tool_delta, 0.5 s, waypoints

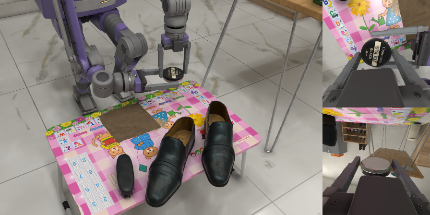R 43 595 900, 96 7 28, -28 0 96, 78. L 48 571 902, 0 100 0, -96 0 -29, 76. Camera 979, 1 63 78, 100 -1 0

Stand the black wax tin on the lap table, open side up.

R500500500500501500482 L500500491500500500487
